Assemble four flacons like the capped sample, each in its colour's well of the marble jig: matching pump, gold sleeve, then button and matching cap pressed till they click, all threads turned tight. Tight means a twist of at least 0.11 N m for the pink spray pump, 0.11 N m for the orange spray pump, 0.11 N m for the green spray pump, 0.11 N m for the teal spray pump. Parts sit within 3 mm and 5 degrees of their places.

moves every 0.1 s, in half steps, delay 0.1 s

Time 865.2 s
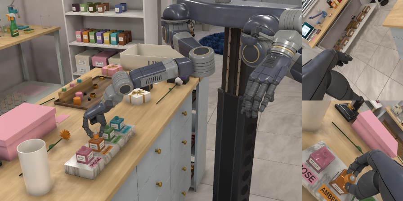C524 R441657532499600502402499521016t514530624i524561626m506562625r490543556l478542551e543596548 L569596457500600500577500564096t515512623i521394624m504394625r487393622l472396602e643599486

R500502502498598498500
R500502502498602498500e402484486
R500502502498598500500
R500500502498588500500e390464494
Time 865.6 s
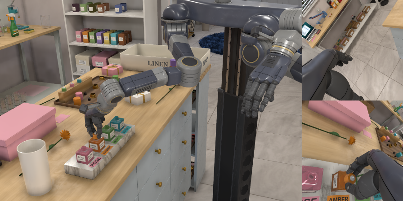C524 R441658532500600503439498580016t514530624i524561626m506562625r490543556l478542551e528601546 L569596457500600500577500564096t515512623i521394624m504394625r487393622l472396602e643599486

R500500504498572498500
R500500502498540498500
hold
Rt505519494
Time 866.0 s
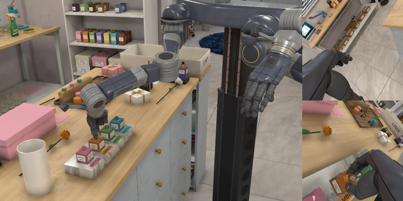C524 R441658532501600503486497599016t514530624i524561626m506562625r490543556l478542551e510596546 L569596457500600500577500564096t515512623i521394624m504394625r487393622l472396602e643599486

hold
Rt503511497i499494498m500495498
R500500502498498500500t500503500i500498500m500499500
R502500502498494500500t499499500i500501500m500501500
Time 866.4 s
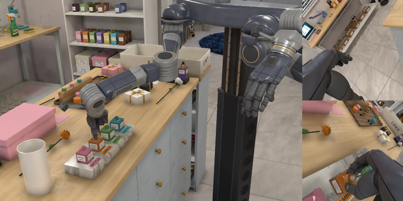C524 R441657532501600502486498599017t515530624i524561626m506562625r490543556l478542551e510596546 L569596457500600500577500564096t515512623i521394624m504394625r487393622l472396602e643599486

R502500502500492500500t499498500i500502500m500503500
R500500502500482500500t499497500i499503500m500504500
R500500502498458500500t499496500i499506500m500505500r500500501l500500501e552508495
R502500504498434500500t500497500i500506499m500504500r500499504l500499504
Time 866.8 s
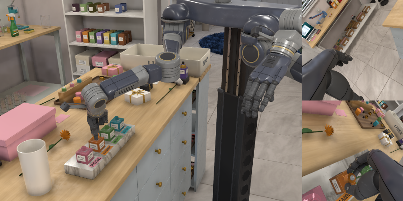C524 R441658532501600502478498598022t514527624i524564626m506565625r490543556l478542551e513597546 L569596457500600500577500564096t515512623i521394624m504394625r487393622l472396602e643599486

R504498504500416500500t501499500i500504499m500502500r500497505l500499503e596516502
R502496504500404500500i500501500r500498506l501498505
R502498504500398500500r500500504l500500503e588504512
R500500504500402500500i500499500r500500504l500500503e568482507
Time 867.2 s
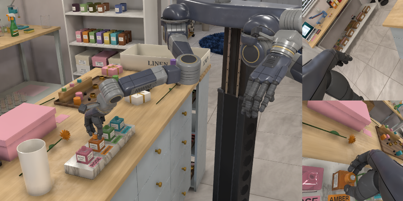C524 R442658532501600502420500560029t514525625i523569626m506569625r490540562l478540555e537600547 L569596457500600500577500564096t515512623i521394624m504394625r487393622l472396602e643599486

R500498504500416500500r500500502l500500502e542462501
R500498504500428500500r500500502
R500500504500434500500r500500502l501500501e500444492
R500500504498440500500l501500501e486434490
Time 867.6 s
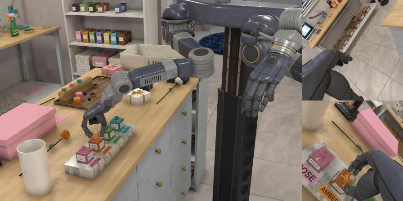C524 R442657532501600502400500508028t515525625i523568625m506569625r490540564l478540558e543593547 L569596457500600500577500564096t515512623i521394624m504394625r487393622l472396602e643599486

R500498504498444500500e474438489
R500500504500444502500l500499501
R500500504500440500500
R500498504500432500500
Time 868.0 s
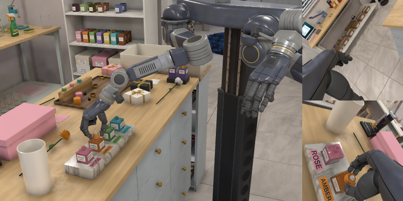C524 R442658533500600501406500465028t515525625i523568625m506569625r490540566l479540559e538582545 L569596457500600500577500564096t515512623i521394624m504394625r487393622l472396602e643599486

R500498502498426502500
R500498502498416500500e430528497
R500498504498404498500
R498498504498398500500e400522506
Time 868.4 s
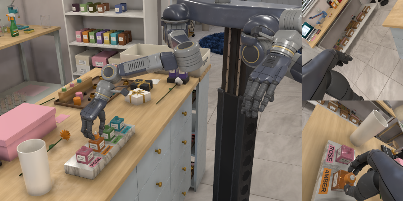C524 R442657533499600501439500421028t515525625i523568625m506569625r490540566l478539559e528587544 L569596457500600500577500564096t515512623i521394624m504394625r487393622l472396602e643599486

R498500504498398500500
R500500504498406498500e408518518
R502500504498416498500
R502498504498444498500
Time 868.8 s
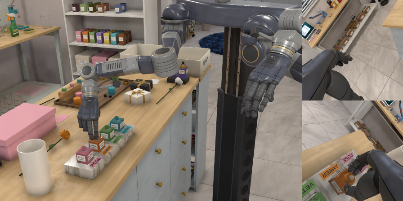C524 R441657533500600499510499400028t515525625i523568625m506569625r490540566l478539559e507592546 L569596457500600500577500564096t515512623i521394624m504394625r487393622l472396602e643599486

R502500506
hold
R502500502500500500500
R500500502
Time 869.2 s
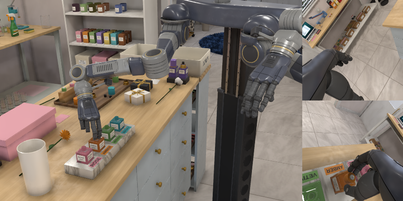C524 R441657533501600498534498406028t515525625i523568625m506569625r490540566l478539559e501594548 L569596457500600500577500564096t515512623i521394624m504394625r487393622l472396602e643599486

Rt500502500i500498500m500498500
Rt500506500i500495500m500495500
Rm500495500
Rt500505500i500495500m500495500
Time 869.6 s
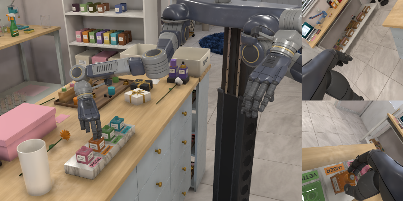C524 R441658533501600498534498406024t515527625i523566625m506567625r490540566l478539559e501594548 L569596457500600500577500564096t515512623i521394624m504394625r487393622l472396602e643599486

Rt500501500i500499500m500499500
Rt501508497i500496498m500496498r500500499l501500499
Rt502516495i499492498m500493497r500500497l501500497
Rt502521493i499490497m500491496
Rt502519494r500500497
